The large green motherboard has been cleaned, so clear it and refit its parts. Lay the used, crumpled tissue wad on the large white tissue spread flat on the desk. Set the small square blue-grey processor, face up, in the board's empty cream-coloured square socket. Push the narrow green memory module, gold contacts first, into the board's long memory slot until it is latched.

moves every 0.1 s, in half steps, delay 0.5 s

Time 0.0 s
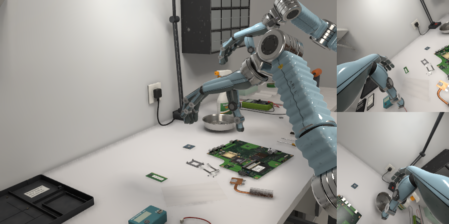C516 R564545556500600500421500561108t516523626i525655627m507655627r489656622l472656603e651526578 L529566449500600500579500439108t516477626i525345627m507345627r489344622l472344603e574570372

hold
R502494499 L502494499
R504482499e495500497 L502484499e502486499
R503468497501500502500e492494496 L504470499e505472496
R503458497e495480491 L504460499501500502500e506458494
R502454499e495476489 L501452497e503452495
R500452500e495476489 L500452500e499452498
R502460499e497476490 L502460499e502460499
R502464499e501474491 L502462499e505460496
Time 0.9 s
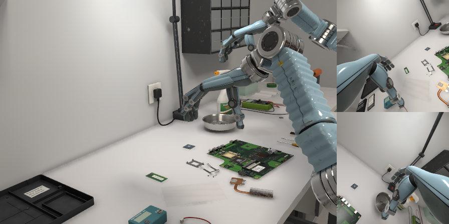C516 R564541556499600500421499561108t516523626i525655627m507655627r489656622l472656603e650525577 L529562449500600500579500439108t516477626i525345627m507345627r489344622l472344603e575567372

R500466500e501472491 L500464500e507460496
R500462500e501470491 L500462500e507456496
R501456502e501468489 L500456500e505450496
R503458501e501468489 L502456499e505452496
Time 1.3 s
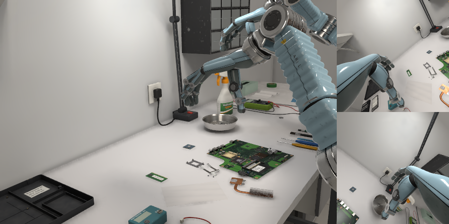C516 R565530556499600500421500561108t516523626i525655627m507655627r489656622l472656603e649519575 L529551449500600500579500439108t516477626i525345627m507345627r489344622l472344603e575556371

R500460500e501468491 L501460502e505454496
R498462501e499470490 L501460502e505454496
R500460500e497470490 L500458500e505452496
R500462500e497474490 L500462500e505456496
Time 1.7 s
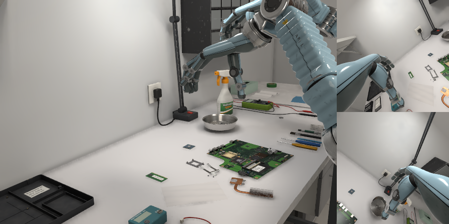C516 R565522556499600500421499561108t516523626i525655627m507655627r489656622l472656603e649512572 L529543449500600500579500439108t516477626i525345627m507345627r489344622l472344603e576546371

R501466502500500500500e497478490 L500466500500500500500e504462499
R499478503e498484492 L498474501e506468498
R499488503e494494494 L499488503
R500498500e492504496
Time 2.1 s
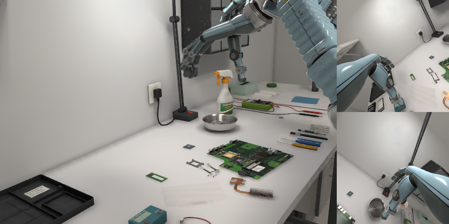C516 R565511556499600500421500561108t516523626i525655627m507655627r489656622l472656603e649505570 L529533449500600500579500439108t516477626i525345627m507345627r489344622l472344603e577535370

R500502500e496508499
hold
R502494499500500500500 L502496499500500500500
R502496499
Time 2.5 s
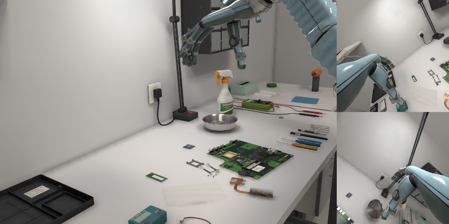C516 R564507556500600500421500561108t516523626i525655627m507655627r489656622l472656603e648502569 L529528449500600500579500439108t516477626i525345627m507345627r489344622l472344603e579528369

L505506509t500492501i500512500m500512500r500512500l500506503
L515522529500502500500t500490502l500509503
L526536549t500489500i500512500m500512500r500512500l500512502
L533548565500504500500t500488500i500512500m500512500r500512500l500512500
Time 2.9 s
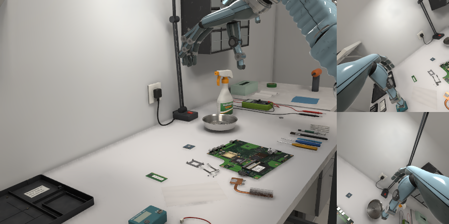C516 R564508556500600500421500561108t516523626i525655627m507655627r489656622l472656603e648503569 L529529449500600500579500439108t516477626i525345627m507345627r489344622l472344603e578528369

L538554574500506500500t500489500i500512500m500512500r500512500l500511499
L540558575t500493500i500512500m500512500r500512500l500511499
L542558575502504499500i500512500m500512500r500512500l500511499e468506539
L544560574502506499500t500496498i500511500m500511500r500511500l500506500
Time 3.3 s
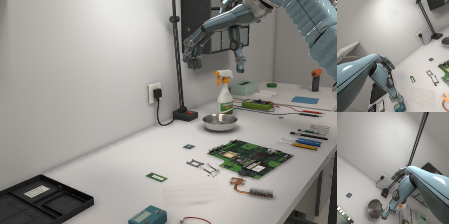C516 R564508556500600500421500561108t516523626i525655627m507655627r489656622l472656603e648503569 L532533455500600500579500438094t516468628i525357627m506357627r489356622l472355607e577528370

L546560574502506499500t500491500i500505500m500505500r500505500l500505500
L549560571502506499500t500488500i500503500m500503500r500503500l500504500
L553560569t500488500l500503500
L555560569502504499500t500495501i500506500m500504500
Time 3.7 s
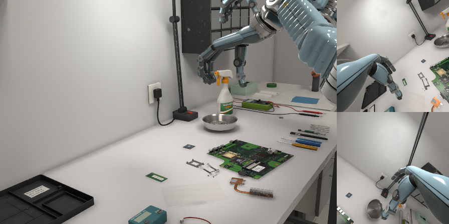C516 R564507556500600500421500561108t516523626i525655627m507655627r489656622l472656603e648503569 L540546472500600499577499436069t516458628i525373627m506372627r489372622l472370606e572526376

L556558566500506500500t500496500i500501500m500501500
L557558564500506500500t500493500i500504500m500503500
L561558561502506499500t500498499i500497500m500499500
L562560558500506500500
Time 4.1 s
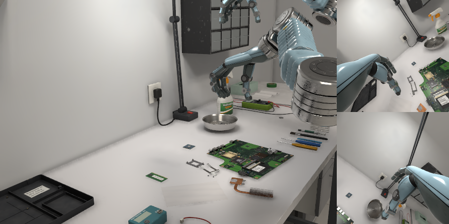C516 R564508556500600500421500561108t516523626i525655627m507655627r489656622l472656603e648503569 L552562490500600500574499433049t516445628i525380627m506379627r489379622l472376606e564537391

L562560558500504500500i500497500
L563560556500504500500t500501500
L567560553500506500500
L566562551502506499500
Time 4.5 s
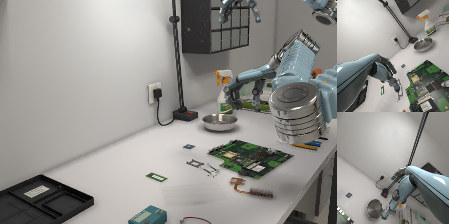C516 R564508556500600500421500561108t516523626i525655627m507655627r489656622l472656603e648503569 L564574502500600500572499430041t516440628i525382627m506381627r489379622l472376606e563552409

L557564543502504499500
L543566531e528532523
L529562518500502500500
L513552509
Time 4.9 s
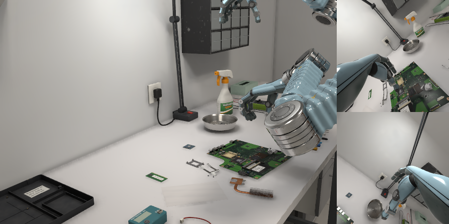C516 R564508556500600500421500561108t516523626i525655627m507655627r489656622l472656603e648503569 L578588515500600499569499428046t516442627i525380627m506380627r489379622l472376606e569565424

L505534503
L502514499
hold
hold
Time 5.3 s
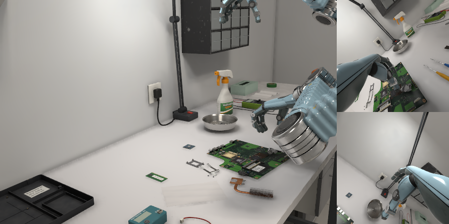C516 R564508557500600500421500561108t516523626i525655627m507655627r489656622l472656603e648503569 L588602522500600499568500427046t516442627i525380627m506380627r489379622l472376606e576573431

L499518496
L498538494
L498540494
L497530499
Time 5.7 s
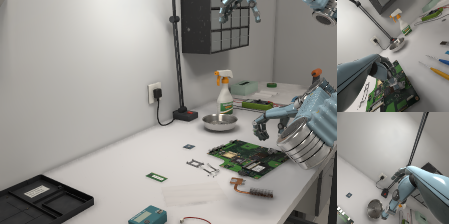C516 R564507556500600500421500561108t516523626i525655627m507655627r489656622l472656603e648503569 L589607523500600500568500426046t516442627i525380627m506380627r489379622l472376606e577574429

L500516500
hold
hold
hold
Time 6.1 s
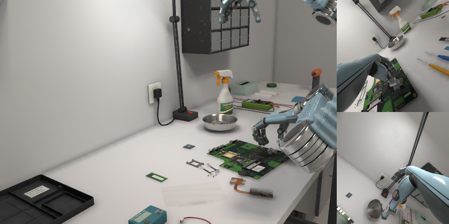C516 R564508556500600500421500561108t516523626i525655627m507655627r489656622l472656603e648503569 L588614522500600499568500426046t516442627i525380627m506380627r489379622l472376606e579576427

hold
Lt500489499i500512500m500512500r500512500l500512500
Lt500488501
Lt500489500i500512500m500512500r500512500l500512500
Lt500492499i500512500m500511500r500512500l500511500
Li500505500m500505500r500505500l500505500
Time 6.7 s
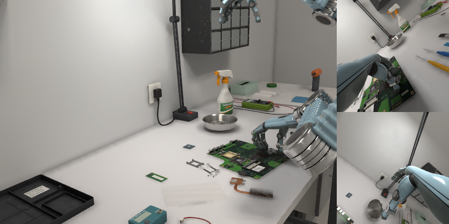C516 R564507556500600500421500561108t516523626i525655627m507655627r489656622l472656603e648503569 L588615522500600500568500426045t516442627i525380627m506380627r489379622l472376606e579577426

Li500505500m500505500r500505500l500505500
Li500503500m500503500l500503500
Lr500503500
Lt500500499i500501500
